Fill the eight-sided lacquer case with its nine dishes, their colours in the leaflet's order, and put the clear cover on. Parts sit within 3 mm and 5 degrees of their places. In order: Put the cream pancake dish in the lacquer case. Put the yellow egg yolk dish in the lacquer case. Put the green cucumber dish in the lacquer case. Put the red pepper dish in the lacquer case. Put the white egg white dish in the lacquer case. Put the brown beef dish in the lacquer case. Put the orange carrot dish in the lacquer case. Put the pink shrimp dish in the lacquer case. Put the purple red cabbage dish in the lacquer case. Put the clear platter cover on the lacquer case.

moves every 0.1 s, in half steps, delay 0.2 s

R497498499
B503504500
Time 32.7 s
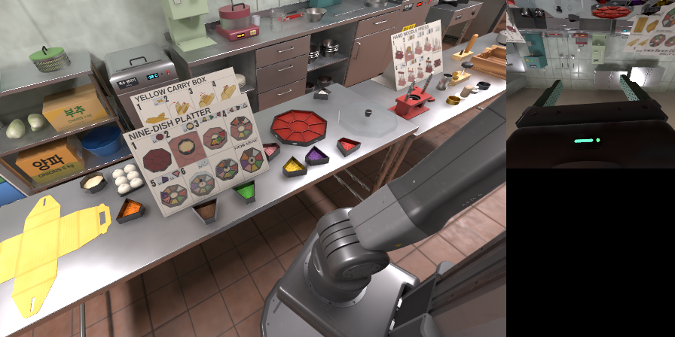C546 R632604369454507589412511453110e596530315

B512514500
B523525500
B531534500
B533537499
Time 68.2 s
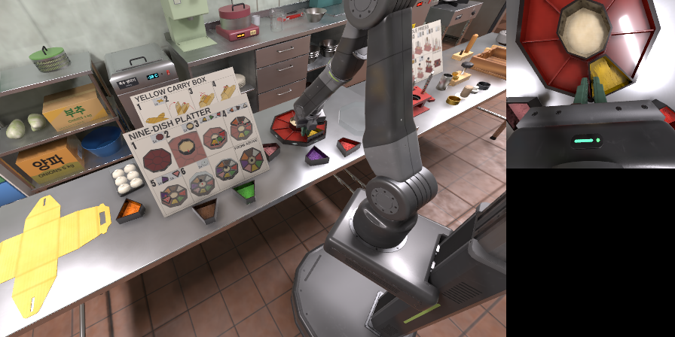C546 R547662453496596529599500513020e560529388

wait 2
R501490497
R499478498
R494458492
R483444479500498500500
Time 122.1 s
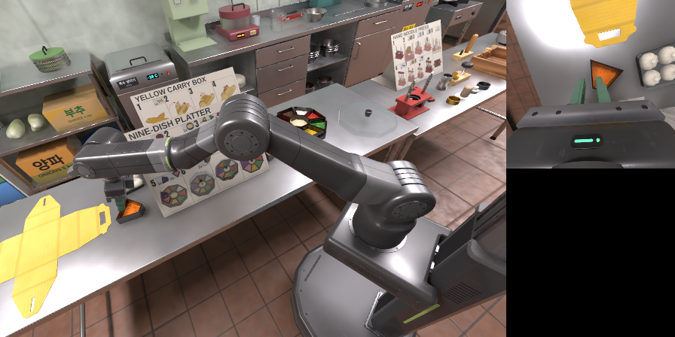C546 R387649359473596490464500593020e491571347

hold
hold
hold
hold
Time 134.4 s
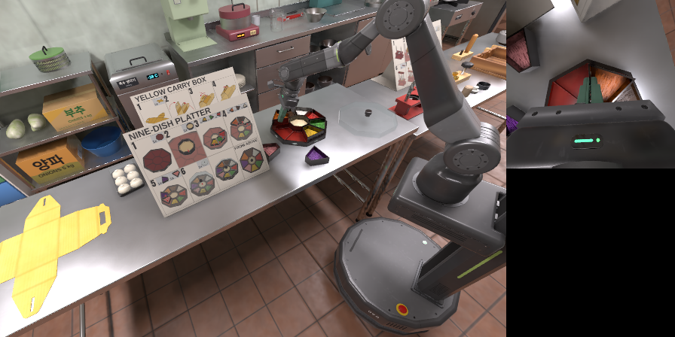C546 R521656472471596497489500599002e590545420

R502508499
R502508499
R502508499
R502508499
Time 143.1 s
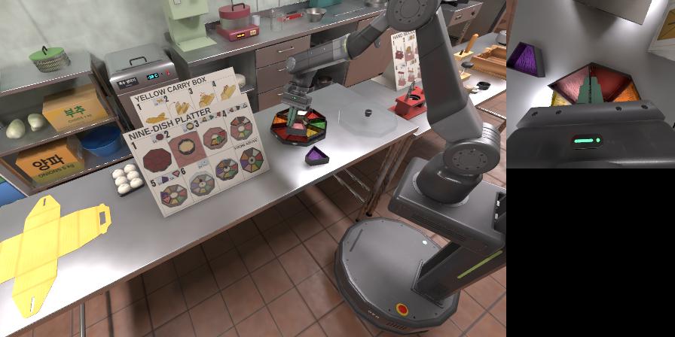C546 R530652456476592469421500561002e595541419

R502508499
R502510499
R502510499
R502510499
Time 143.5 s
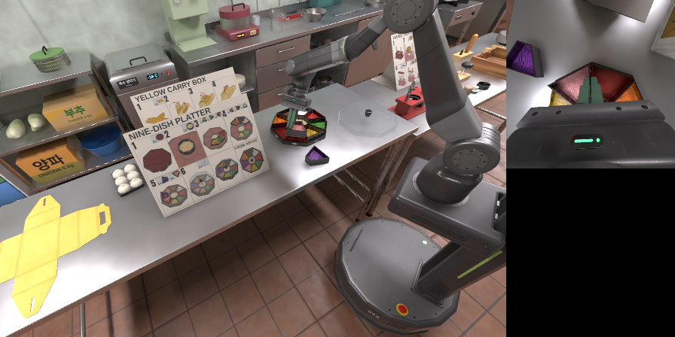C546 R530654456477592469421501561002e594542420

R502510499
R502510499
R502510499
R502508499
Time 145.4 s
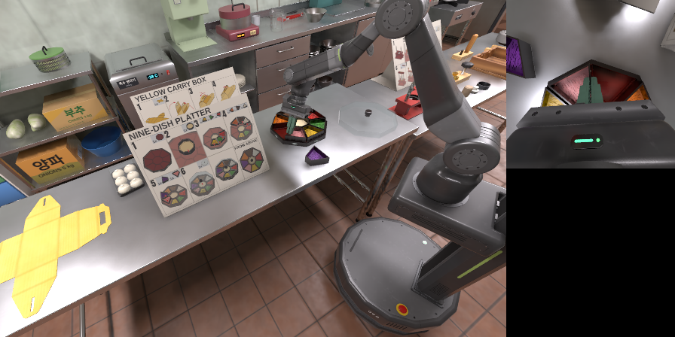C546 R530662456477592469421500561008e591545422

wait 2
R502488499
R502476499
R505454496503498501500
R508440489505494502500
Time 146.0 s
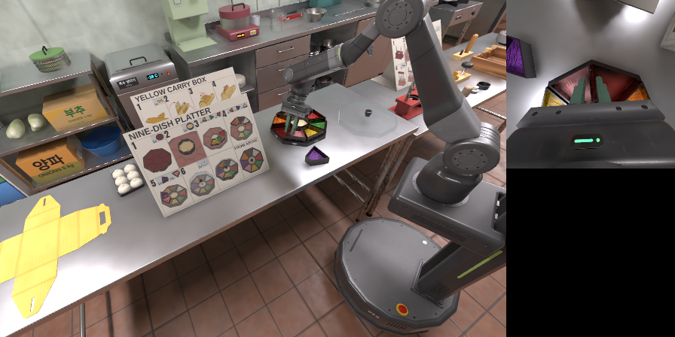C546 R530661456477592469421500561020e591545422

R521444474518482505500
R533458462530468507500
R537472457537460508500
R536484460541458507500
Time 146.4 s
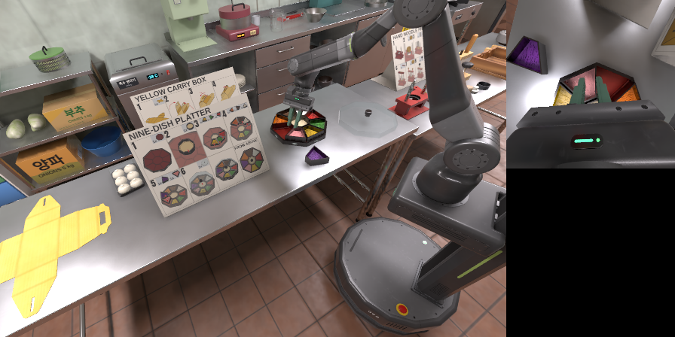C546 R533650452477594475415493553020e597538416

R536492460539456503500
R538494455538454501500
R540498454535452499500
R542498453533452495500
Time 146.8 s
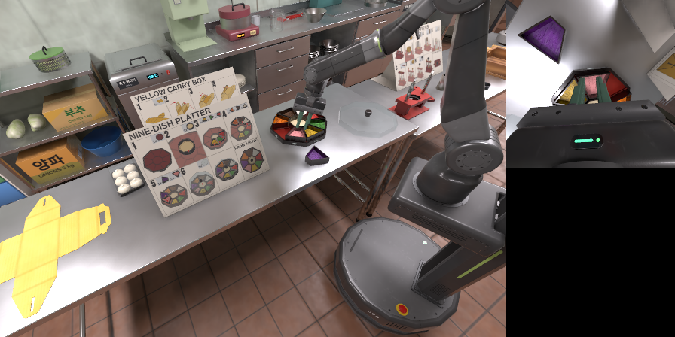C546 R541647443478597496404479519020e606529402

R542500453534452492500
R542502453533452490500
R540506454532454489500
R538510455531458487500
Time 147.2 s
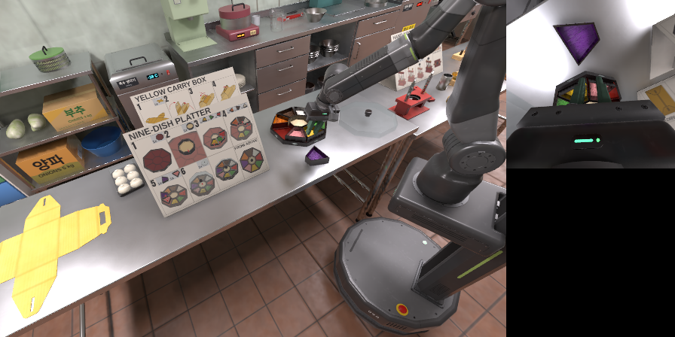C546 R549647433480597513404483478020e614523392

R538518455526470489500
R533526459516480492500
R523526473507490496500
R512522488
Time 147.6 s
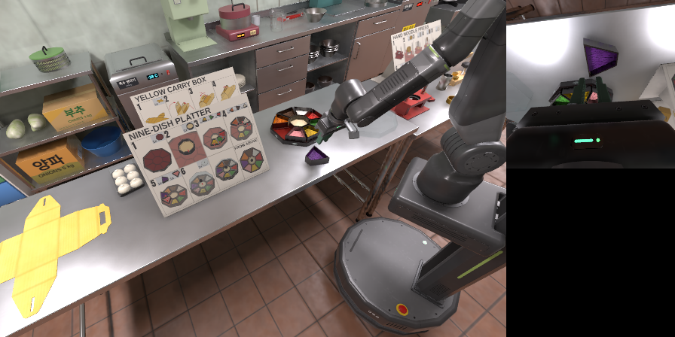C546 R558650424482594528413498451020e618521385

R505514497
hold
hold
hold
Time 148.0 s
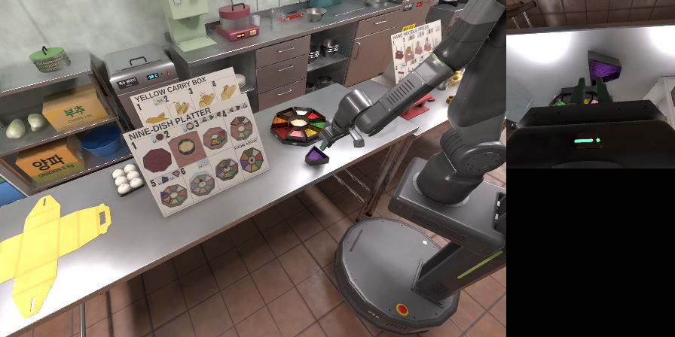C546 R560654421482594530414500449020e616522384

hold
hold
R501500502
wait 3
R499506503
R497516504500502500500
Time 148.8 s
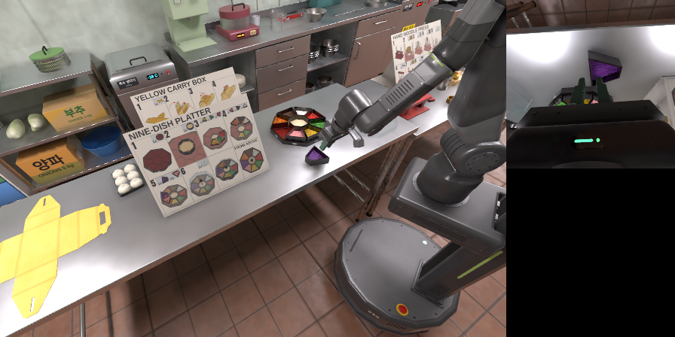C546 R560654421482594530414500449020e615522384

R496526506
R497530508
R496530511
R495528509
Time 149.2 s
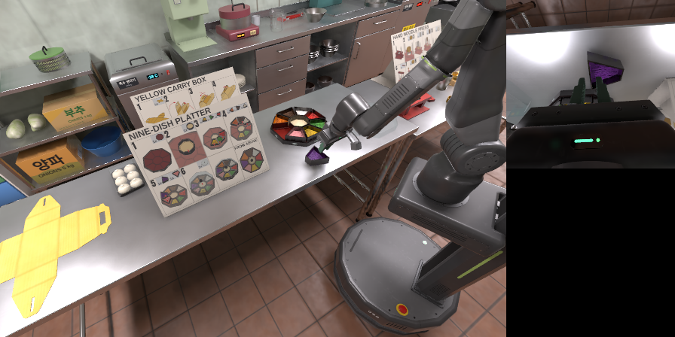C546 R559658422483594530414500450020e611524385

R498520505
R500512504
hold
hold
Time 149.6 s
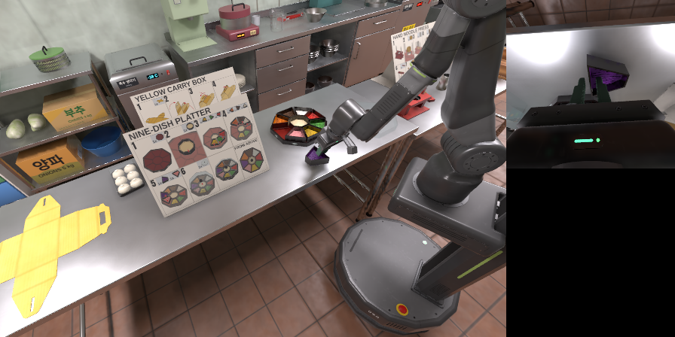C546 R558663424483594530414500450020e605527388

hold
R502498499500500500480
hold
hold
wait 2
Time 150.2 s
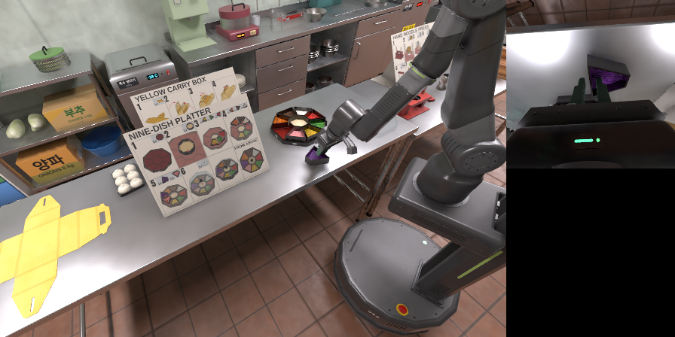C546 R558664424483594530414500450020e604527389

hold
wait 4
R500488500
R501474502
R503450501
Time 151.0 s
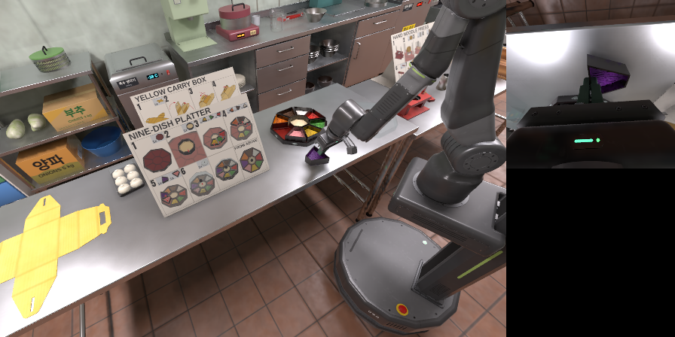C546 R558664424483594530414500450002e604527389

R501432502500504500500
R488430512500520500500
R477440527500538500500
R472460534500552500500
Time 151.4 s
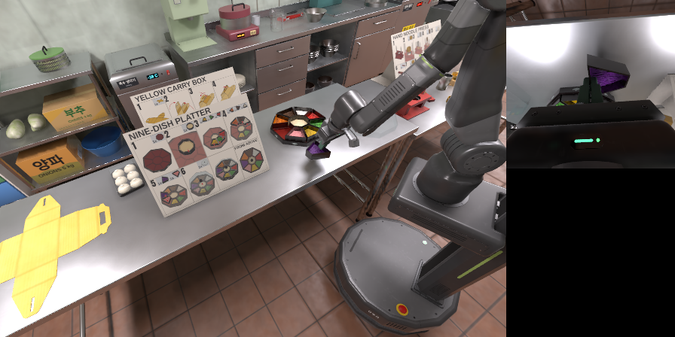C546 R558654425483594530413500451002e614523386

R476478532500562500500
R478490528502564499500
R481494525502564499500
R482496522500564500500
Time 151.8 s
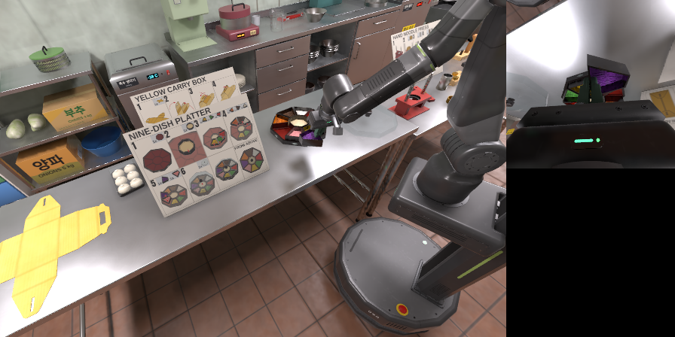C546 R552645431494594533401499485002e613523386

R484496521500566500500
R482496522500566500500
R482496522500564500500
R482496522500564500500
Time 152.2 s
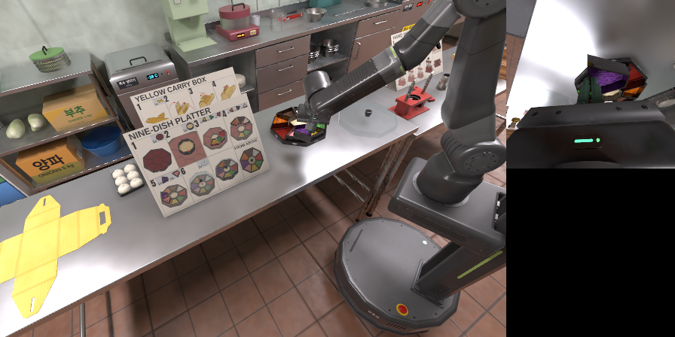C546 R548644435511594532405500533002e604527389

R483496520500564500500
R482498518500564500500
R480498519500564500500
R480498519500564500500
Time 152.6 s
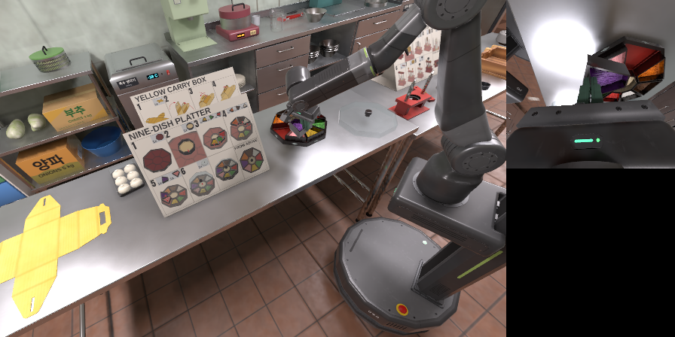C546 R544644440525594523432500573002e595533393

R480498519501564502500
R480498519501564502500
R477500518500564500500
R477500518500566500500
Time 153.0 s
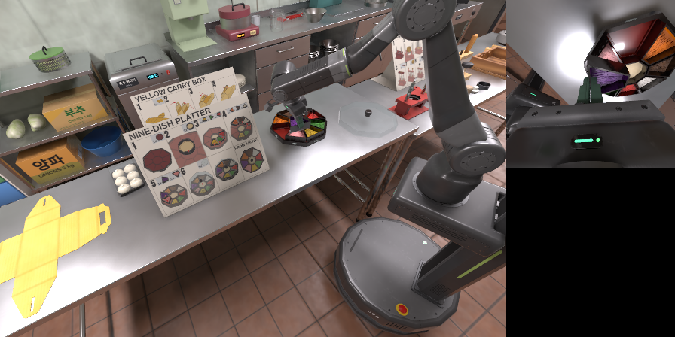C546 R539644444533594509474500596002e588539400

R477500518500566500500
R477500520498564501500
R476502519498564501500
R476502519501564502500
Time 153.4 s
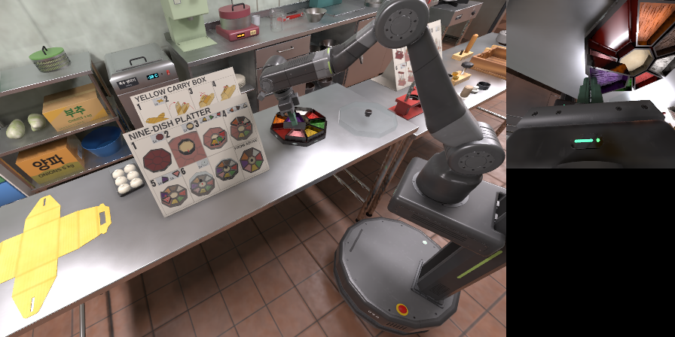C546 R534644448534594493522500597002e582545407

R474502519501562502500
R472504520500558500500
R471508523500554500500
R468512527500544500500
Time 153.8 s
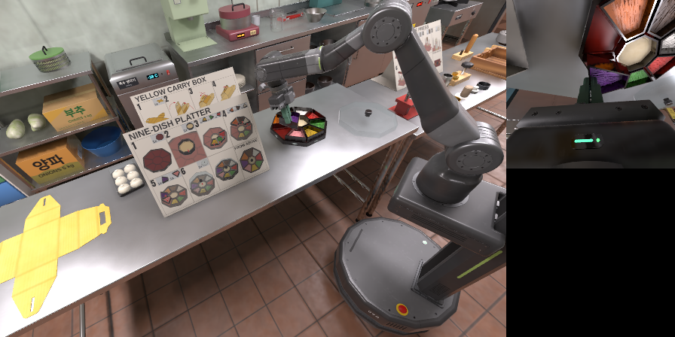C546 R528645452526594478564500577002e580551414

R469516528501532502500
R476520523501518502500
R486520513
R494516505
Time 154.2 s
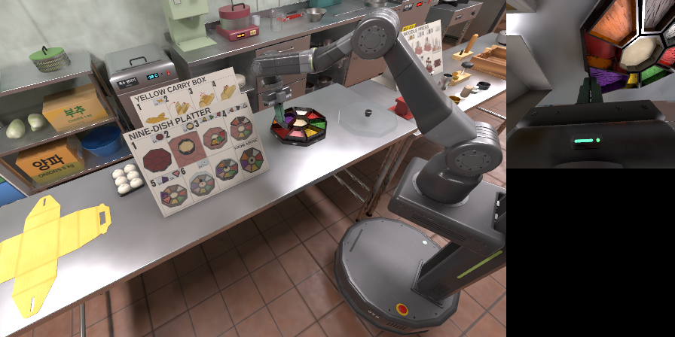C546 R521647458518594471586500551002e577557420

R499508503
R502502499500500500500
hold
R502498499
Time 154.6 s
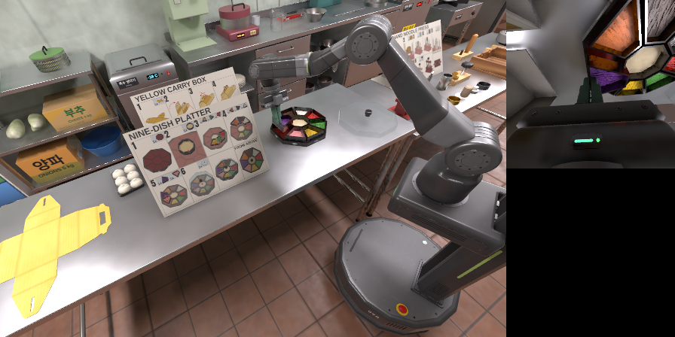C546 R519651460516594470587500549002e575560422

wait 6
R504496498
hold
R502498499
hold
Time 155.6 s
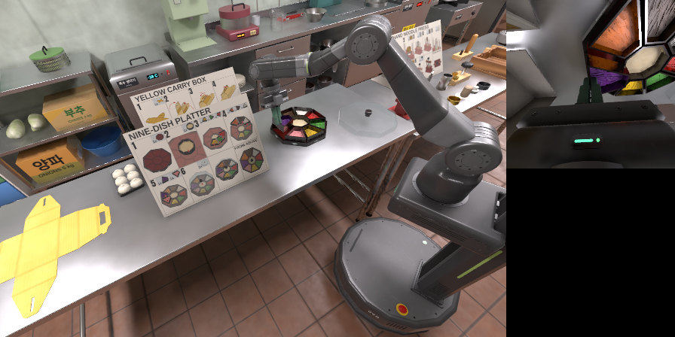C546 R519651460517594470587500549002e575560422

hold
hold
R502502499
R502506499
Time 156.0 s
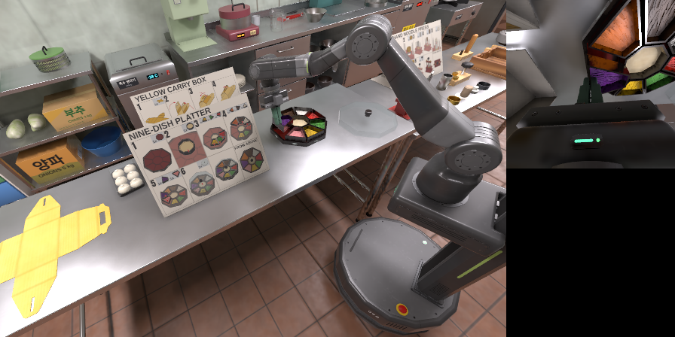C546 R519651460517594470587500549002e575560422

R502508499
R502508499
R502508499
R502508499
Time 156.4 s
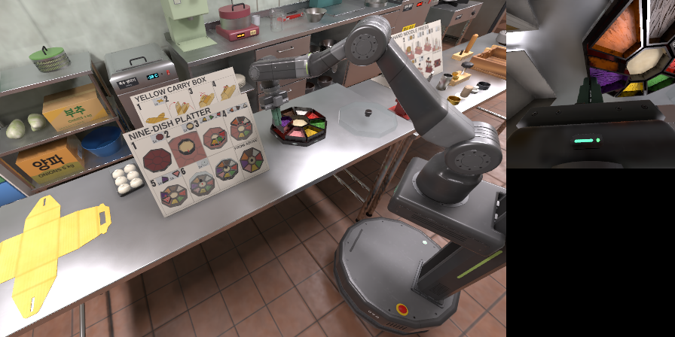C546 R519653460516594470587500549002e575561422

R502508499
R502508499
R502508499
R502508499
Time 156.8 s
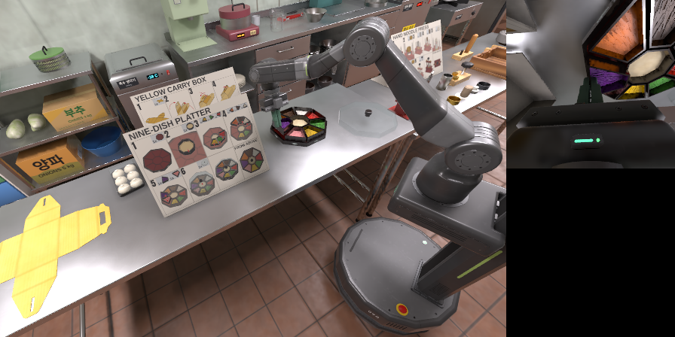C546 R519655460517594470587500549002e574562422

R502508499
R504508498
R504508498
R502508499
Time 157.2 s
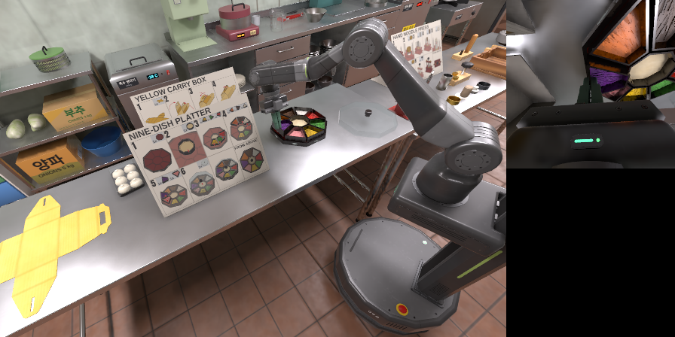C546 R519657460516594470587500549002e574562422

R502510499
R502510499
R502508499
R500508500
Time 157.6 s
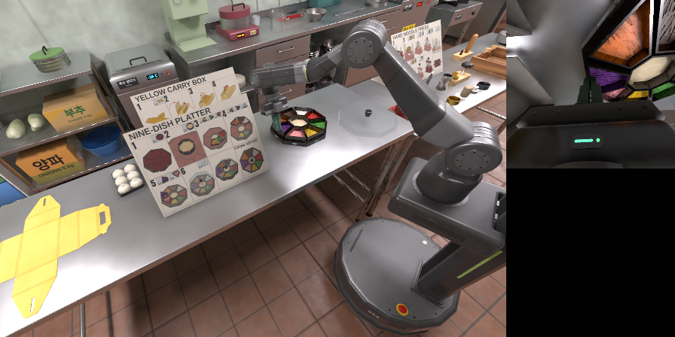C546 R519659459517594470587500549002e573563423

R502508499
R502506499
R502502499
hold
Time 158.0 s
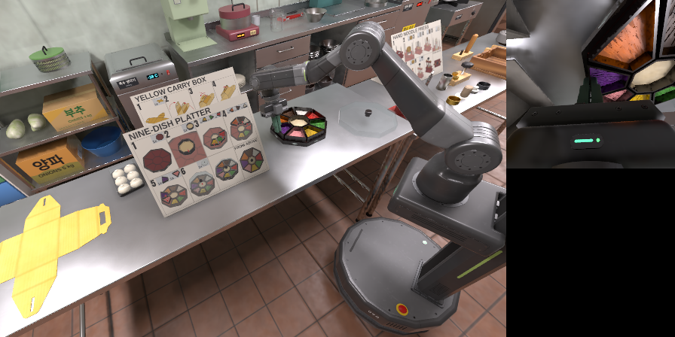C546 R519662459517594470587500549002e573564423

hold
R502502499500500500518
hold
hold
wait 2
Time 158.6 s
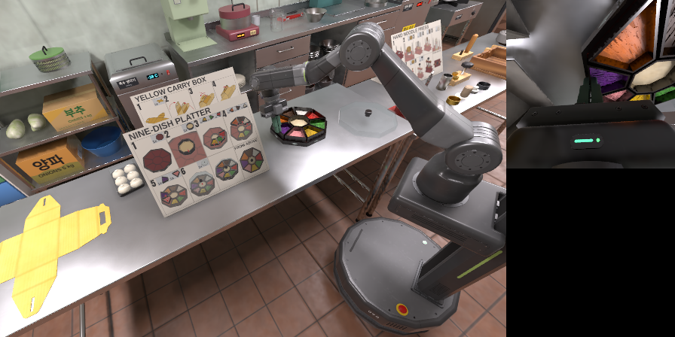C546 R519662459517594470587500549002e572565423

hold
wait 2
R503486501
R503472501
R506452499
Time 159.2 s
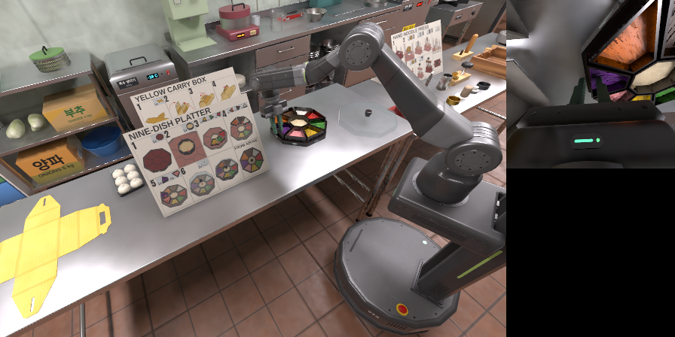C546 R519662459517594470587500549020e572565423

R516438501501500502500
R548432508507500505500
R579438515516500510532
R594454519528502520500
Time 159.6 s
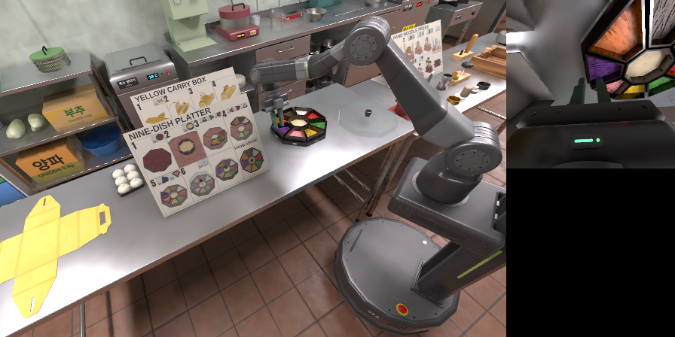C546 R520653460516594470587500549020e575560422

R593472521536502529500
R591482522543502533500
R591486522544500532500
R600488522539500525500
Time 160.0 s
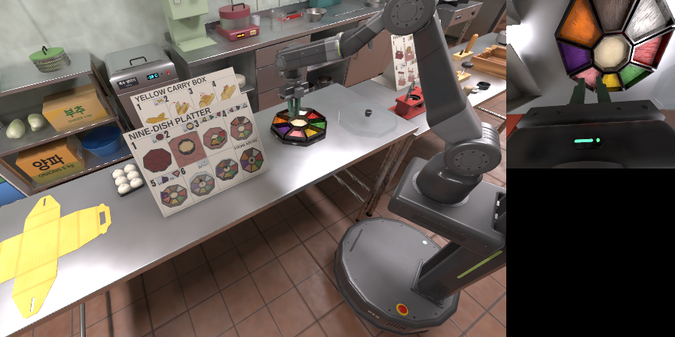C546 R538644464502599488588504548028e595539414

R611490522531502518500
R619494520520502508500
R624498517508502498500
R628502515499502489500
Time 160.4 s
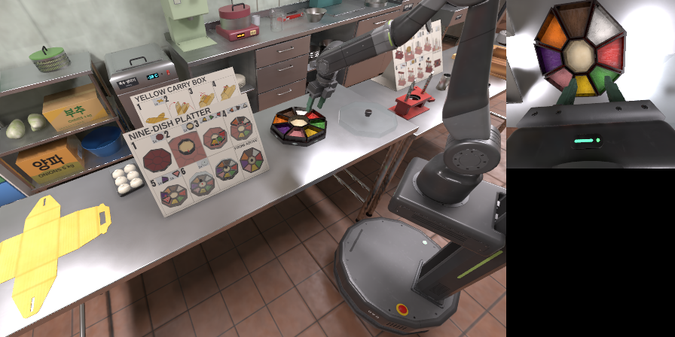C546 R559641469483597516587507549052e616525405

R628502515497500486500
R626504516500500491500
R626506516505502497500
R622510518510502502500
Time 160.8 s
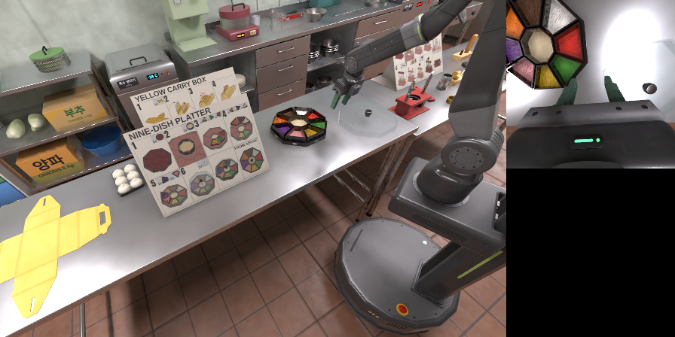C546 R586641473487597519587502549052e628521403

R615512517511500504500
R597518512
R576522510
R546522507
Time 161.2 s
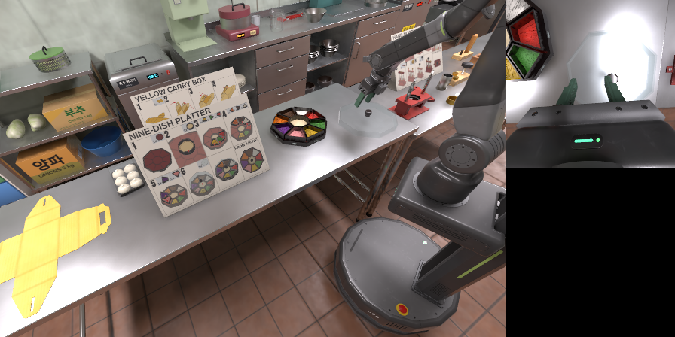C546 R612643476486596524587501549052e638519401

R522520505502500499500
R507512501
hold
hold
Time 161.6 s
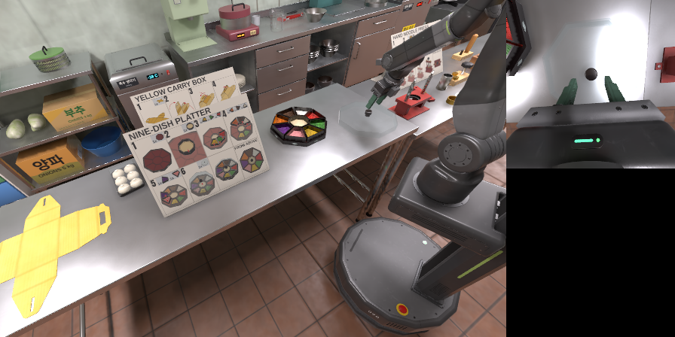C546 R623648478485596525587500549052e640520405

hold
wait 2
R499500498
hold
hold
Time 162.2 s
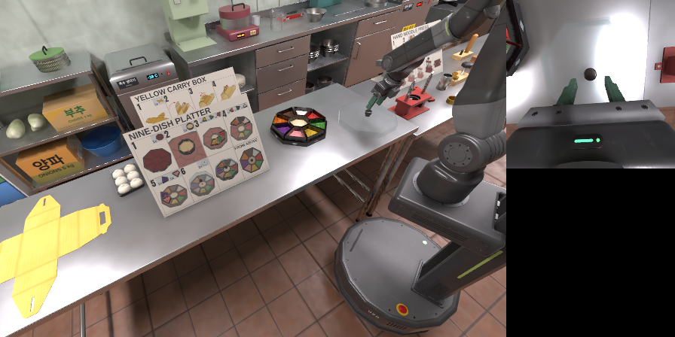C546 R623648478486596526587500549052e639520405

hold
R497510499
R496520502
R495532504
R495536507
R494538510
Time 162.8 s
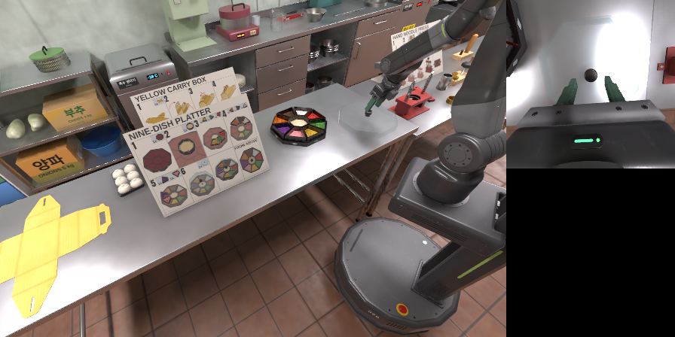C546 R623651478486596526587500549052e638521407

R495532509
R496522506
R498514501
hold
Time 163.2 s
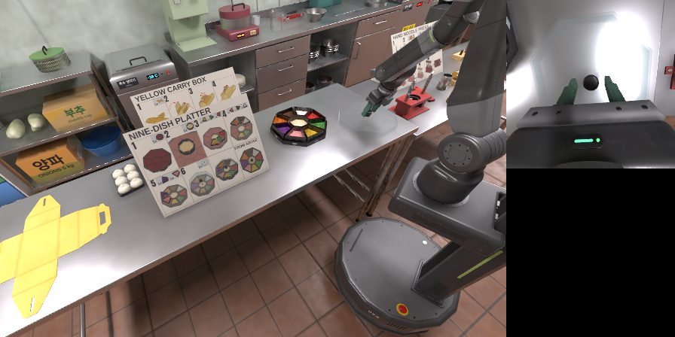C546 R622659480486596525587500549052e635524416

hold
hold
R500498500500500500460
R500500500500500500460
R499500498500500500460
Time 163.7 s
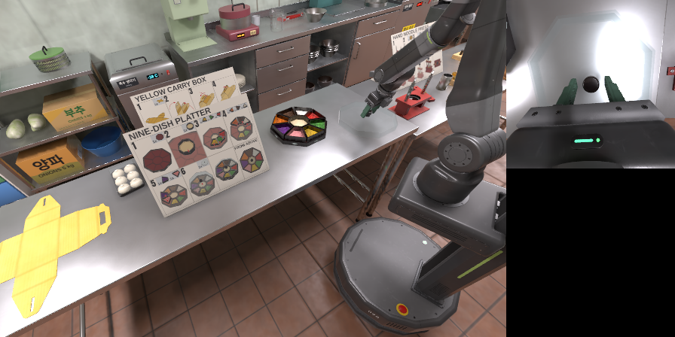C546 R622660481486596526587500549052e634525418

R501500497500500500460
R501498497500500500470
hold
hold
